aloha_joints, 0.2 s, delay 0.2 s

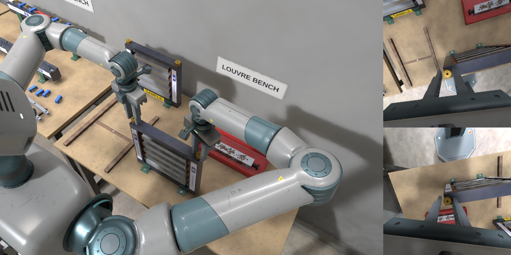R joints 106 44 -105 126 -83 81 98, 488 -195 1063, 0 0 -100, 31 95 0, 34. L joints 96 32 -92 122 -85 89 -97, 489 102 1063, 0 0 -100, -12 -99 0, 34. Torso joints 775. Base. Camera 0 -437 1902, 54 31 -79, 53 -84 3
[1.676, 0.559, -1.601, 2.127, -1.488, 1.547, -1.695, 0.27, 1.853, 0.771, -1.825, 2.192, -1.445, 1.410, 1.703, 0.27, 0.775, 0.000, 0.000, 0.000]

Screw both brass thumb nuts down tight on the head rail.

[1.702, 0.555, -1.632, 2.121, -1.473, 1.522, -0.643, 0.27, 1.816, 0.778, -1.781, 2.190, -1.453, 1.441, 0.651, 0.27, 0.774, 0.000, 0.000, 0.000]
